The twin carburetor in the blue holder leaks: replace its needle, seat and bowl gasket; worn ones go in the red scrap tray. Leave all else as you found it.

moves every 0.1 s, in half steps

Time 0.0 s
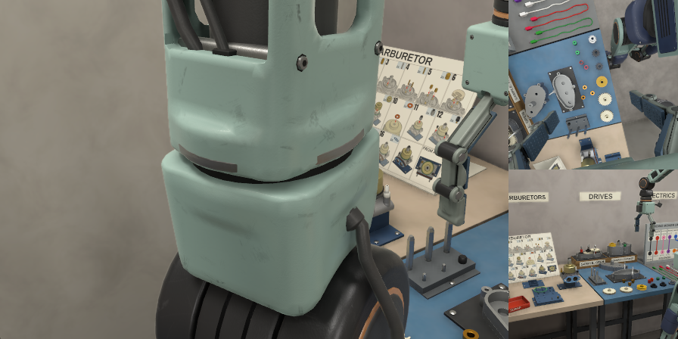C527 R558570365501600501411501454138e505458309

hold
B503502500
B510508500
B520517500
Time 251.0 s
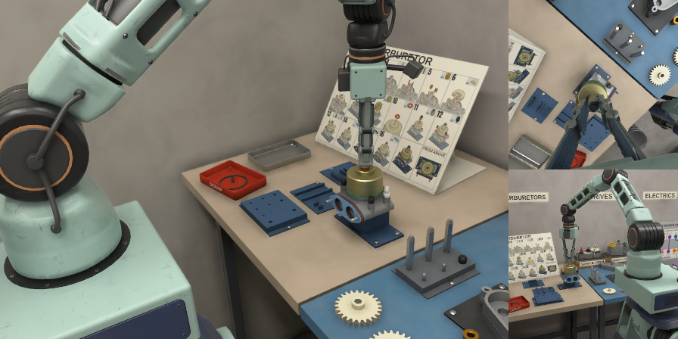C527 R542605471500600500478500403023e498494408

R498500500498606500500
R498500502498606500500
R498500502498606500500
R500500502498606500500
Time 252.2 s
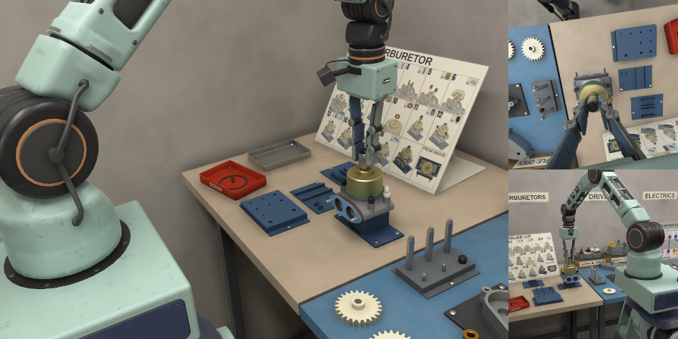C527 R542605471500600500450500587023e485490423

R502500502498606498500
R502500500498606498500
R502500500498606498500
R502500500498606498500e482506520
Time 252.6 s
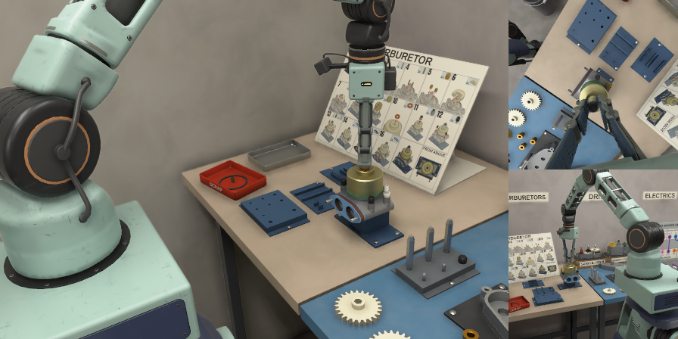C527 R542606471500600501528500596023e480491428

R502500500498606498500
R502500500498604498500
R502500500498606500500
R502500500498606500500
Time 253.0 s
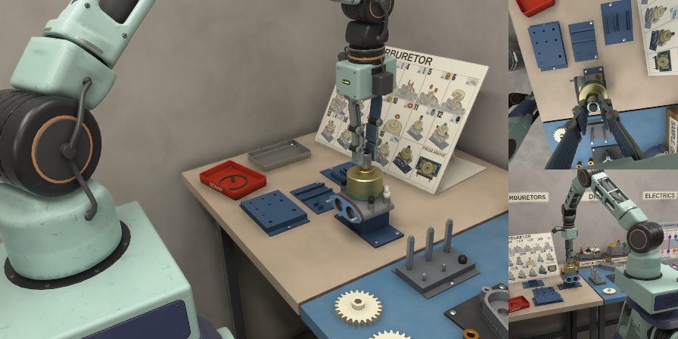C527 R542606472500600501588500548023e476493433

R502500500496606500500
R500500500496600500500
R500500498498562500500
hold
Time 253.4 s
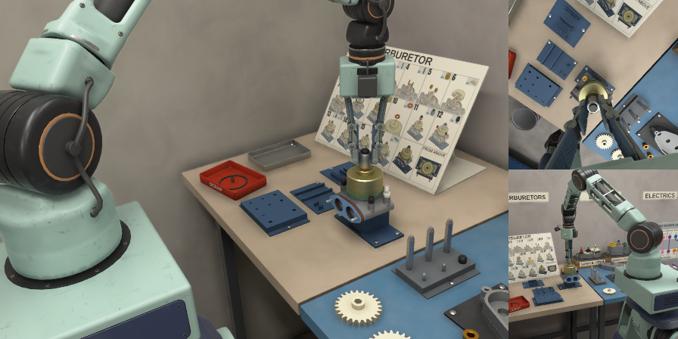C527 R542606472500600500599500483023e472495438

hold
hold
R500500498500500500510
R500500498500500500509
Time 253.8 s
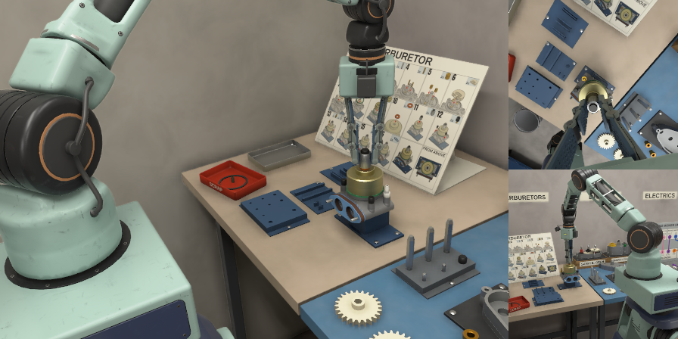C527 R542606471500600500598500482027e472495438

hold
hold
R500500502500476500500
R500500502500434500500
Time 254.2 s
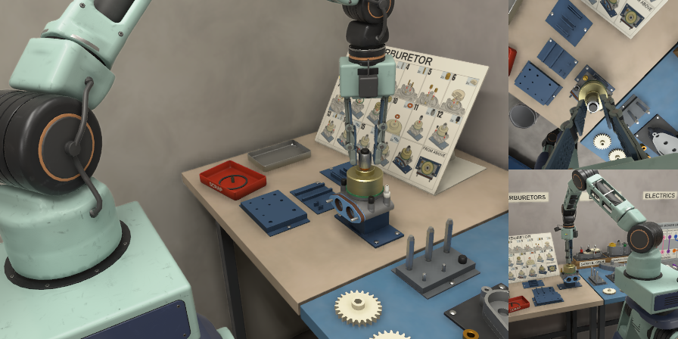C527 R542606472500600500600500496032e473495437

R500500500500404500500
R500498500500396500500
R500500500500396502500
R500500500502394502500e527488471
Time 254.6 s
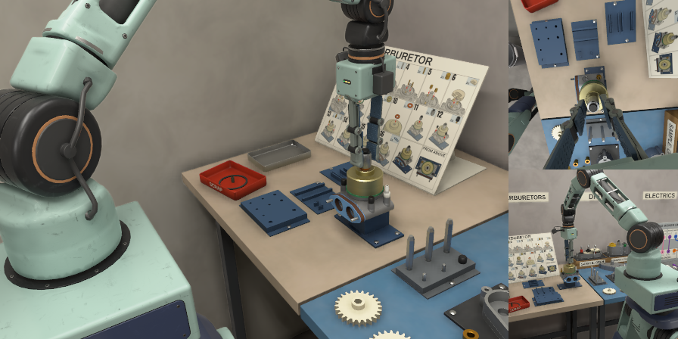C527 R542606472500600500574500568032e476493433

R500500500502394502500
R500498498502394500500
R500500500500394500500
R500500500500396502500
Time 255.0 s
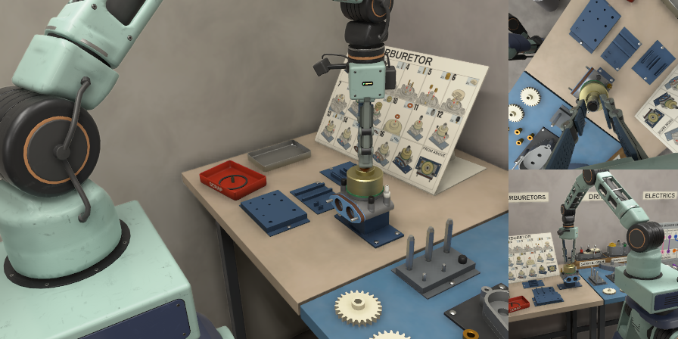C527 R542605471500600500503500600032e481491427

R500500500500394502500
R500500500502394500500
R500500500502396500500
R500500500500396502500
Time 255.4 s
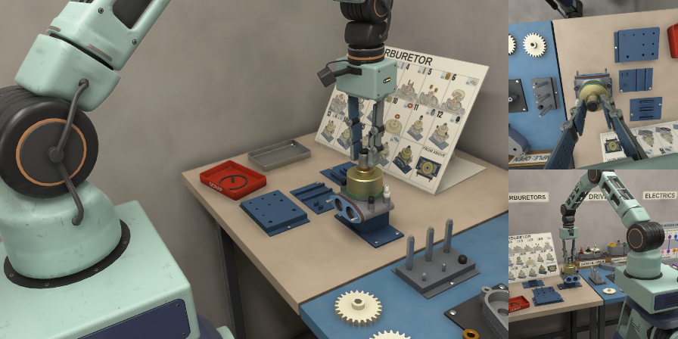C527 R542605471500600500431500572032e485490422

R500500500500394502500e525504473
R500500500500394500500
R500500500502394500500
R500500500502394502500
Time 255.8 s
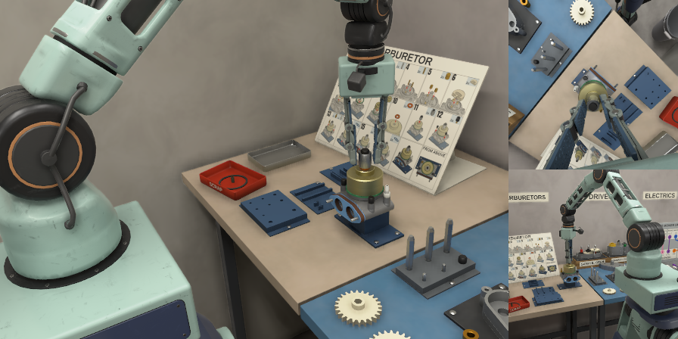C527 R542606471500600500400500500032e490491417

R500500500500394502500
R500500500500394500500
R500500500500394500500
R500500500502394502500
